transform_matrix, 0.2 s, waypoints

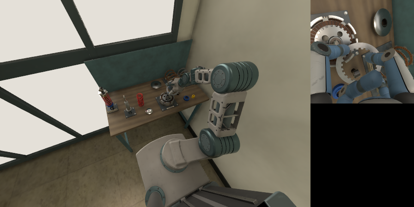R 513 -233 123, 55 3 -84, 45 -85 27, 81, tips 0 -48 157, 22 0 158, 0 51 159, 24 0 98. Base. Camera 7 135 750, 54 -23 -81, -39 -92 0
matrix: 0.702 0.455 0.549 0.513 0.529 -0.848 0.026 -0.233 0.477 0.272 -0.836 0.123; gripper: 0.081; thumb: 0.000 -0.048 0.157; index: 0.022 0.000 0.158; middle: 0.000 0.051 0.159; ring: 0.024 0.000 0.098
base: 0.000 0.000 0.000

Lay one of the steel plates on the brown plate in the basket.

matrix: 0.965 0.058 0.256 0.498 0.057 -0.998 0.011 -0.185 0.256 0.004 -0.967 0.113; gripper: 0.067; thumb: 0.000 -0.042 0.157; middle: 0.000 0.041 0.158; ring: 0.023 0.000 0.099
base: -0.001 0.000 0.000
